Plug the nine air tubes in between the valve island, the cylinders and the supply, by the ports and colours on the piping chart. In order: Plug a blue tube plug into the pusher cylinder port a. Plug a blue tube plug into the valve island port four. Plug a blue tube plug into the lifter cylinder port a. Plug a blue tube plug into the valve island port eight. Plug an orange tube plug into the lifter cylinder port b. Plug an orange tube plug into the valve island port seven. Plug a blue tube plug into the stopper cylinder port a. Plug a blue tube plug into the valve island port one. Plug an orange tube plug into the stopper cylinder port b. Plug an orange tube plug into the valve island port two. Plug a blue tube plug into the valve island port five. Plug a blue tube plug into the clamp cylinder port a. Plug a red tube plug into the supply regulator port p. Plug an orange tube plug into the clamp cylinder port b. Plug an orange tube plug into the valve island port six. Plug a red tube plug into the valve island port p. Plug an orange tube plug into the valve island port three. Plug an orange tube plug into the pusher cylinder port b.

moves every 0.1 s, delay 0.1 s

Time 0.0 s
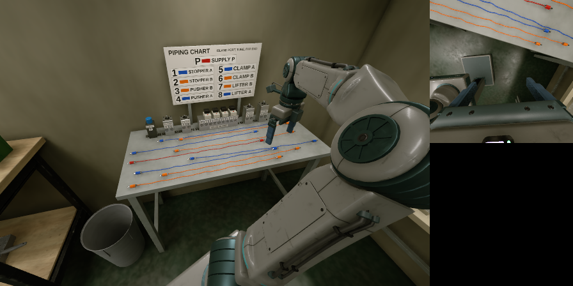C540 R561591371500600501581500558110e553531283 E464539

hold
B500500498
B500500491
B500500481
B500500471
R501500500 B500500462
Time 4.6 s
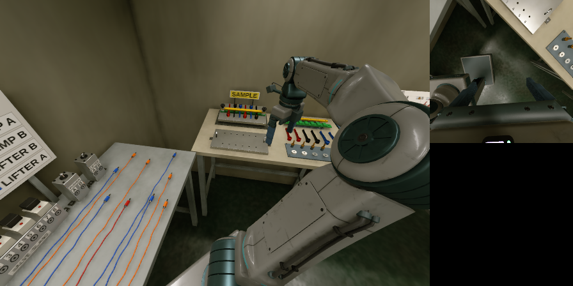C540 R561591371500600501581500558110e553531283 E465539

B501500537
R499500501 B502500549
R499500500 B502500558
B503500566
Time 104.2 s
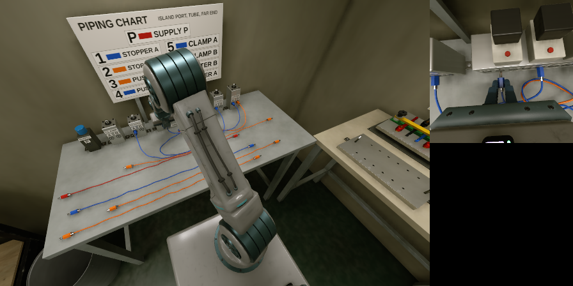C550 R438646406482591538591500542013e483539323 E476549

R497500505
R498499504
hold
hold
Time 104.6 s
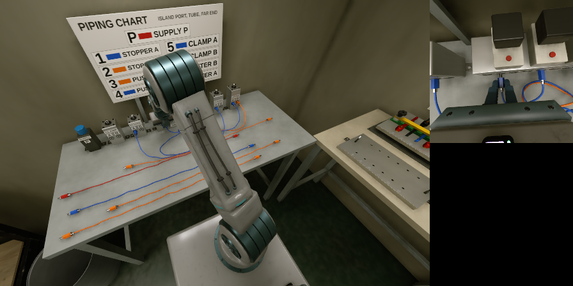C550 R438647407483591538591500542013e483540324 E476549

R498500505
R497500509
R496500510
R496500510
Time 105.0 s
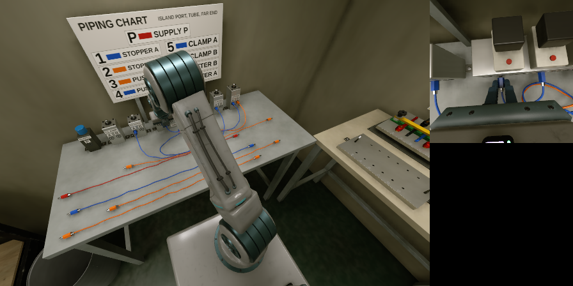C550 R437647408483591537591500542013e482541325 E476549

R496500510501500501500
R496500509
R497500508
hold
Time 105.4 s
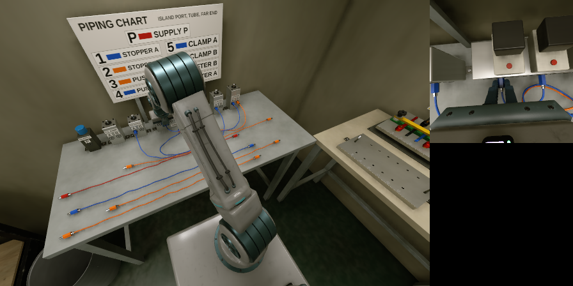C550 R436647410483591537590500543013e482542326 E476549

hold
R499500504
R500500501
R501500500
R501500500
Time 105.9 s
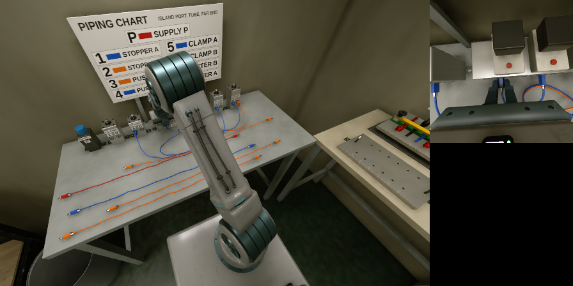C550 R437647409482591537590500543013e483541325 E476549

R501500499
hold
hold
R500500500500500500510
R501498500500500500507
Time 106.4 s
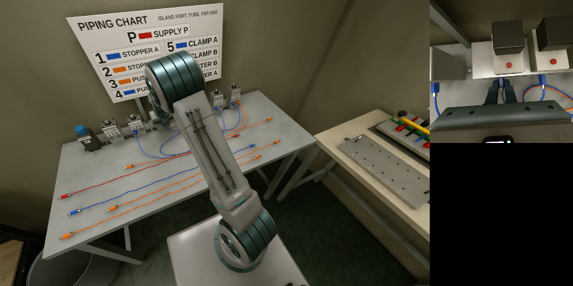C550 R437647409482591538590500543016e483541325 E476549

R502491496
R504483489500500500505
R504478476500497500500
R504479467500493500500
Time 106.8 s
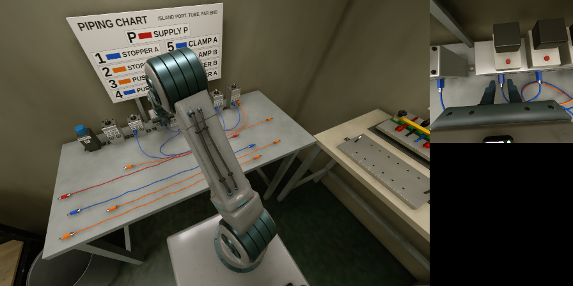C550 R438642406482591538590500543025e484539323 E476549

R500485466500488500500
R497492471500483500500
R494497476500481500500
R491498478500481500500
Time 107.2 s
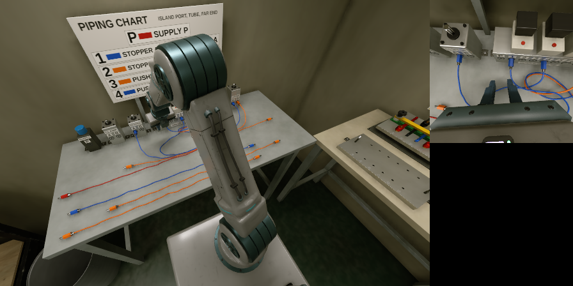C550 R438637393475591534580500560025e492531315 E476549

R489499478499481500500
R487499479499480500500
R487500479500480500500
R486500479500481500500
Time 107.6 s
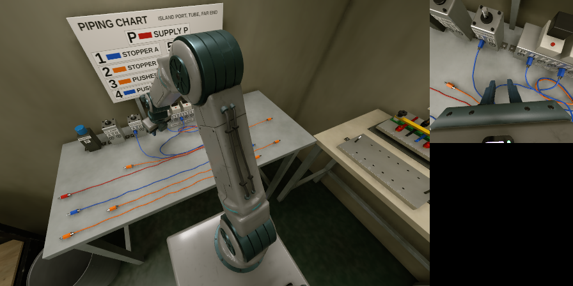C550 R433636384466591526561500580025e498530316 E476549

R486501480499481500500
R485501481499481500500
R485501482500481501500
R484501481500481501500
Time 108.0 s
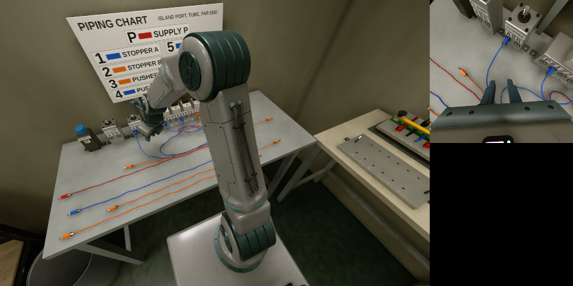C550 R427637376461591516537500593025e501530318 E476549

R485502481500481500500
R485502481500480500500
R485501481499480500500
R485502481499481500500
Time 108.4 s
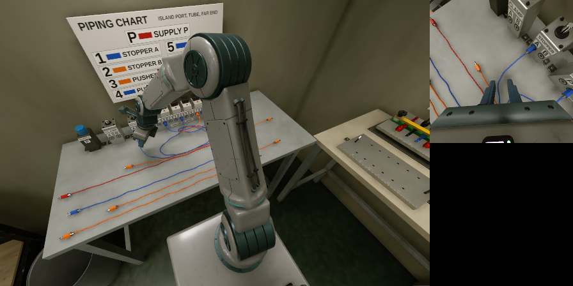C550 R420637368458591504509500600025e503532322 E476549

R485503482500481500500
R485504481500481500500
R486504482500481500500
R486506482500481500500
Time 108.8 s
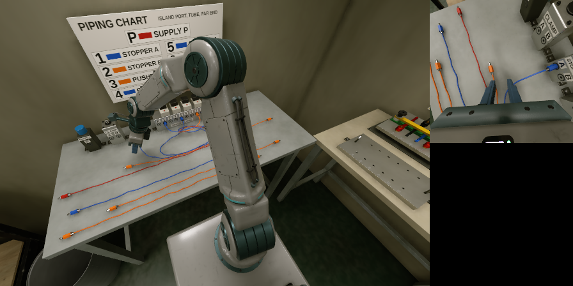C550 R414638360459591492482500598025e502535327 E476549

R484511481500482500500
R483516482500485500500
R486517486499491500500
R491514492
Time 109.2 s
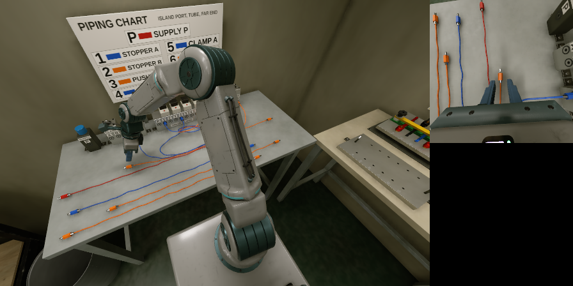C550 R408644352462591483459500591025e498540332 E476549

R496510496
R498508498
R499505499
R499503500
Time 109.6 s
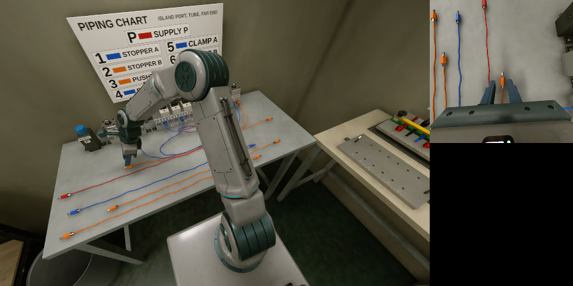C550 R406648351462591482458501591025e495543335 E476549

hold
hold
hold
R500509501500505501500
R500519501501509501500
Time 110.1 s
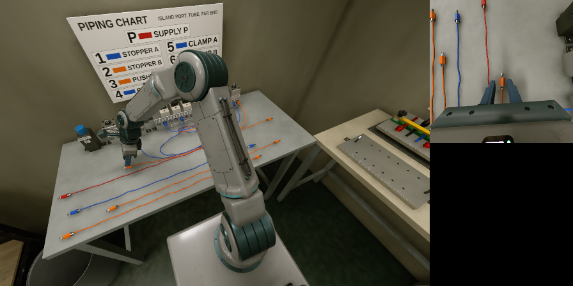C550 R405648351462591482458500591025e494543335 E476549

R500521500500508500500
R500516499
R500510500
R500507500
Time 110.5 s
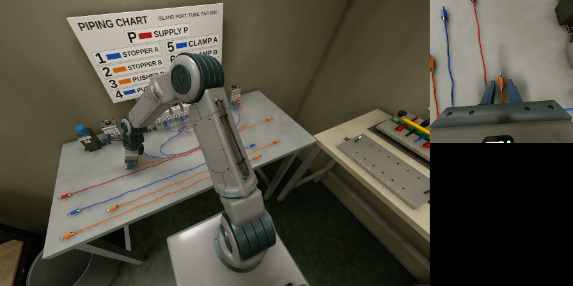C550 R405656351460590486467500594025e492545336 E476549

R500503500
hold
R500500500501500500475
hold
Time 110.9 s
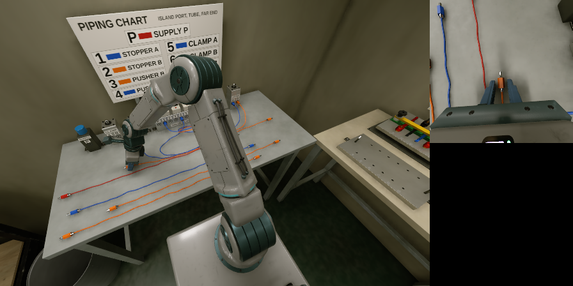C550 R405657351460590486467500594025e491546337 E476549

hold
hold
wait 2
R502487501500501500500
R503475502500503500500
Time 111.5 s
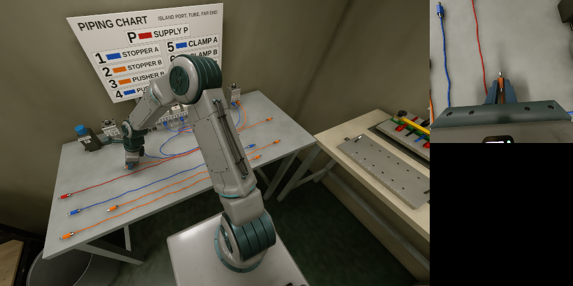C550 R405657351460591486467499594013e491546336 E476549

R505471503500509500500
R505476504499516500500
R504480506500519500500
R505483507500519500500
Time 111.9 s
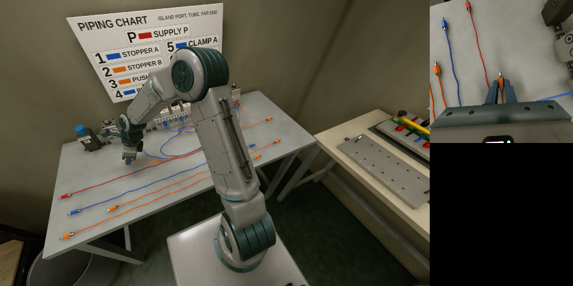C550 R407647352458591491479500598013e494539329 E476549

R506486508500519500500
R506487510500519500500
R506489511500519500500
R507491513500519500500
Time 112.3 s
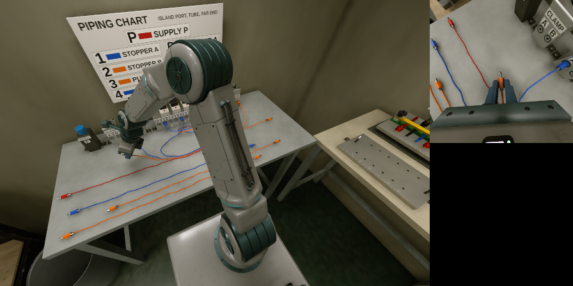C550 R409641355457590503507500600013e495533320 E476549

R508494515500519500500
R508496515501519500500
R508497515501519500500
R508498515500519500500
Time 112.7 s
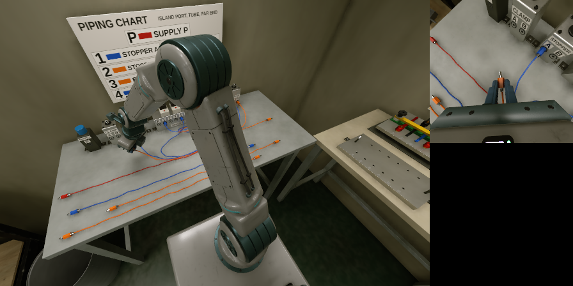C550 R412638361460590514534500594013e493531314 E476549

R507499516500519499500
R506500516500520499500
R506501516500519500500
R506501517501519500500
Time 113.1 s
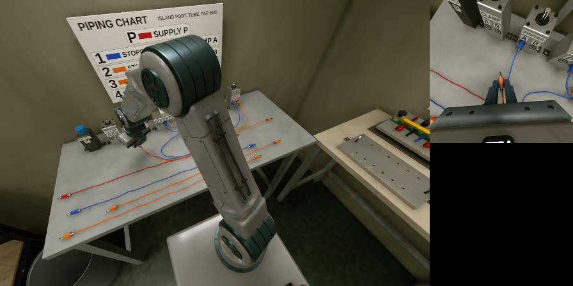C550 R415638368466591525558500581013e488530309 E476549

R505502517501519500500
R503503516500519500500
R501505517500519500500e476509491
R499507519500519500500
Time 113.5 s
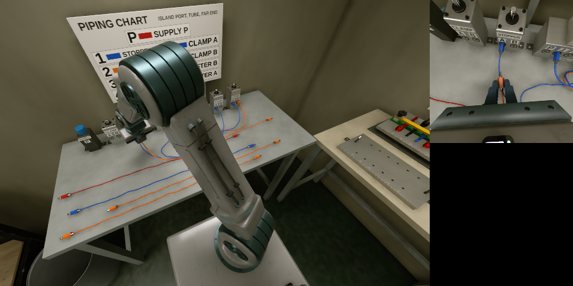C550 R417639375473590533578500562013e482532306 E476549

R494512522501515500500
R492514526500510499500
R492512523500505500500
R493508517
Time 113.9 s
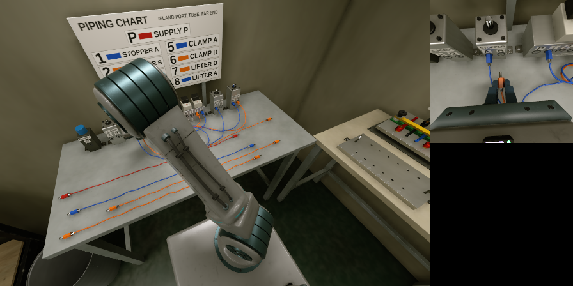C550 R415643384481591538590500544013e471538306 E476549

R496505510
R497503507
R498501504
R499500502
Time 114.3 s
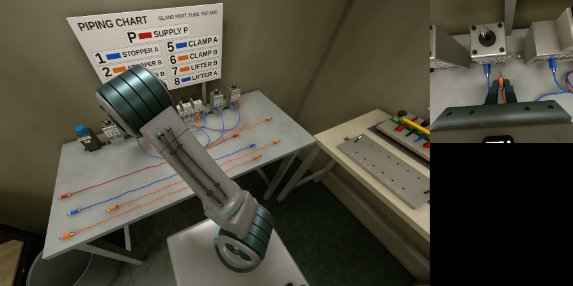C550 R413646389482590538590500543013e468542310 E476549

R500500501
hold
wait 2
R499500504
R498501508
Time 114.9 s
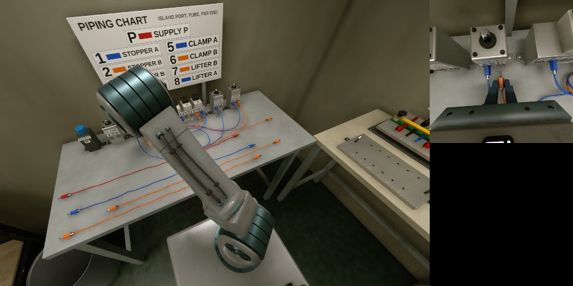C550 R412646390482590538590500543013e468542310 E476549

R498502509
R498502507
R497501505500501500500
R497501504
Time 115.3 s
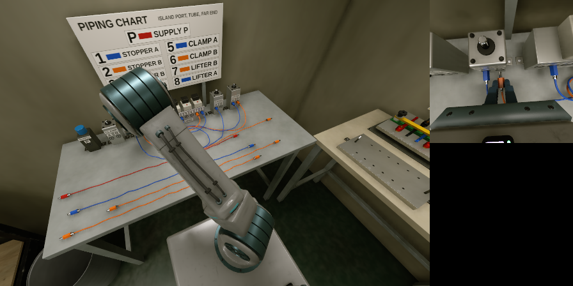C550 R412647393482591538590500543013e468544313 E476549

R498501505
R498500505
R498500505
hold
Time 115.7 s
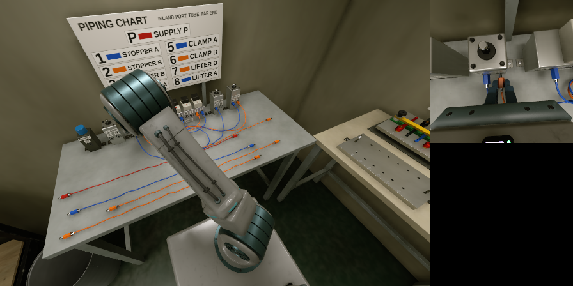C550 R411647394482591538591500542013e466545314 E476549

hold
hold
R499500503
R497500506
R496499508
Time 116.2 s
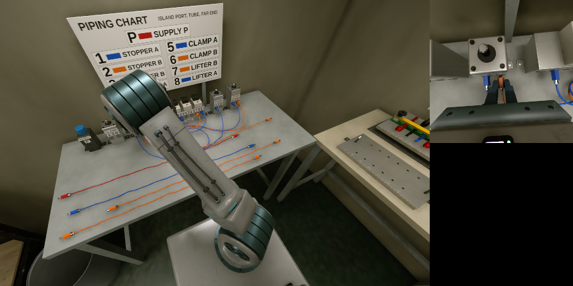C550 R410647395482591538591500542013e466546314 E476549

R496500510
R496500511
R496500509
R497500508
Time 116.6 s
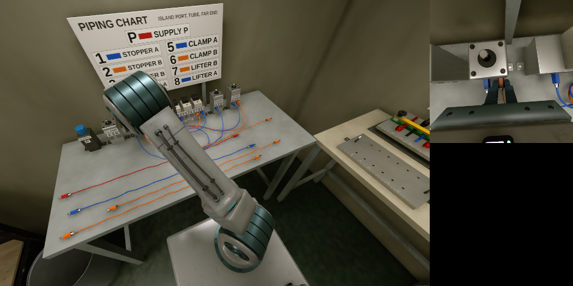C550 R410647397483591537591500542013e466547316 E476549

hold
hold
R499500504
R500500501
R501500500
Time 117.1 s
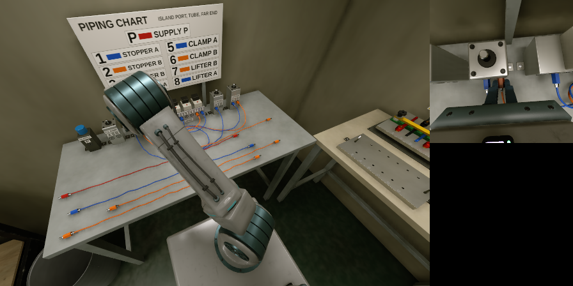C550 R410647397483591537591500542013e466547316 E476549

R501499499
hold
R501499499
hold
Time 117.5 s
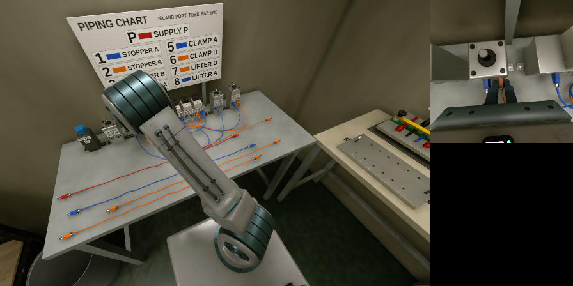C550 R410647396482591538591500542013e466546315 E476549

hold
R501499500500500500510
R501498499500500500507
R502490495
R506482489500500500503
R516477480
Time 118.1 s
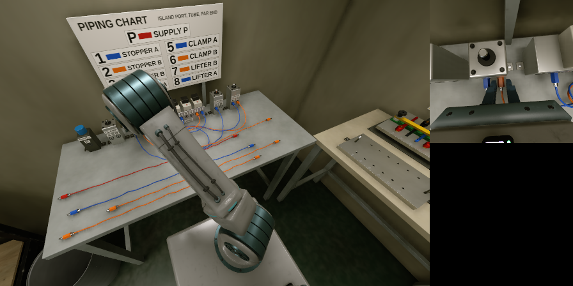C550 R410645396482591538591500542020e467545314 E476549

R529479474500502499500
R541484478500505499500
R550491487500509500500
R556497500499513500500
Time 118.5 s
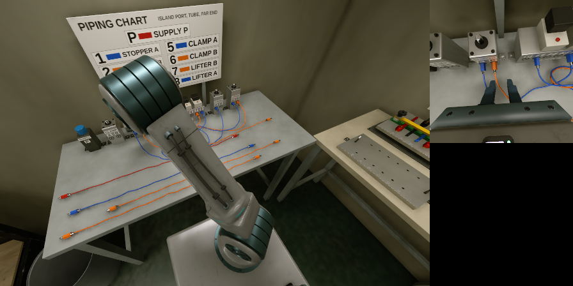C550 R421637387483590539592500539025e475535306 E476549

R558499509499515500500
R557501515500517499500
R556501518500518499500
R555501518500517500500
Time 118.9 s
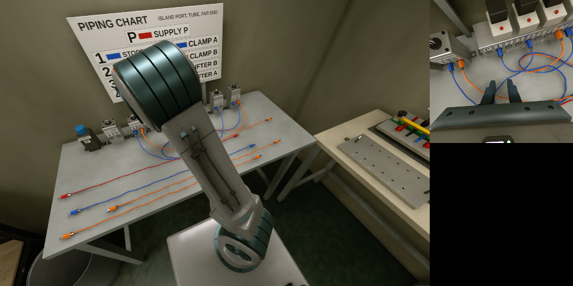C550 R444636389491591541598500520025e483530303 E476549

R556501518500517500500
R556501517500518500500
R555501517500518500500
R556501517500517499500
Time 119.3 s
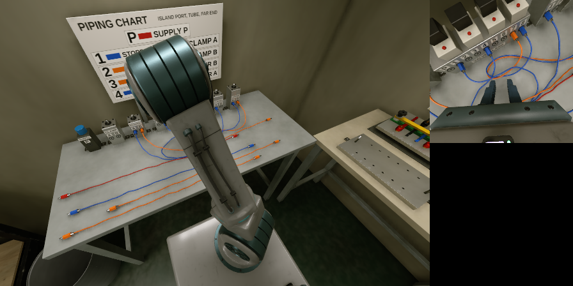C550 R467637397502591542600501495025e486530305 E476549

R556501517500517499500
R555501517500517500500
R555501517500517500500
R556500517500517500500
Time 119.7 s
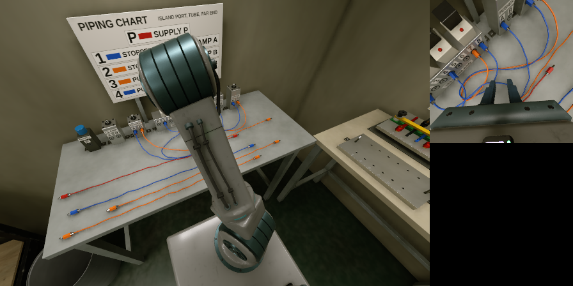C550 R490637404512591540595500470025e489531310 E476549

R555500517500517499500
R556501517500518499500
R555501517500518500500
R555501517500517500500
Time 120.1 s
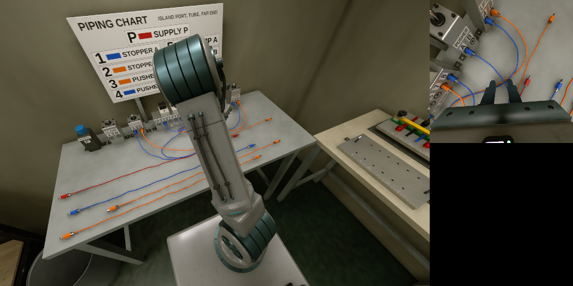C550 R514637411522591536585500447025e491533318 E476549

R555501517500517500500
R555501517501517500500
R555501516501517500500
R555501516500517499500
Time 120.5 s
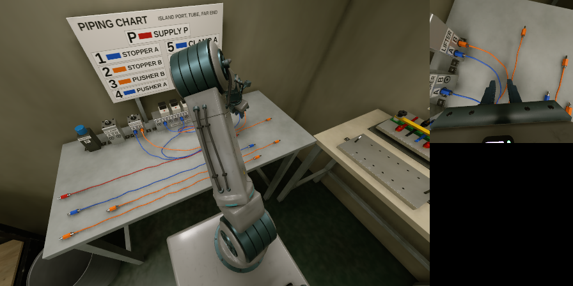C550 R537638418530591529569500428025e495539329 E476549

R555501516500517499500
R555502517500516500500
R554504516500514500500
R548511515500509500500
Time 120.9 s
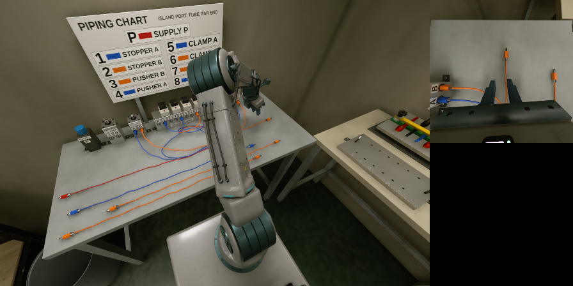C550 R560638425536591521550500413025e502547342 E476549

R539517513501505500500
R526518509501503500500
R514516505
R505511502
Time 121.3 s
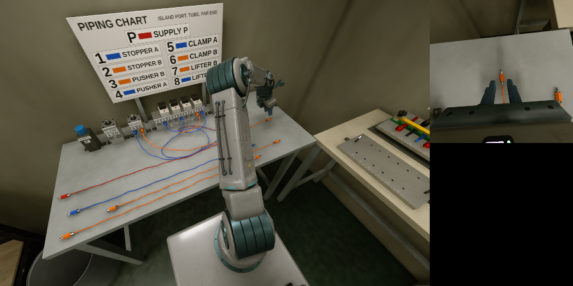C550 R576644430538591517541500409025e511556352 E476549

R503507501
R502505500
R501503501
R500501500
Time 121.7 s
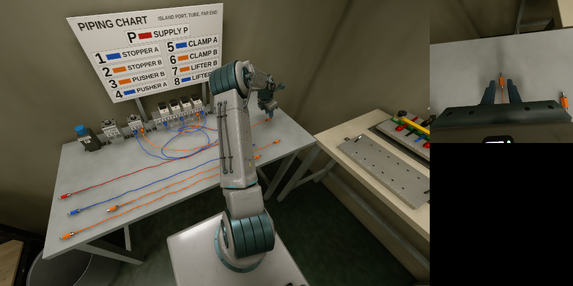C550 R578648431538591517541500409025e513558354 E476549

hold
hold
hold
R500510500500498499500
R501520500
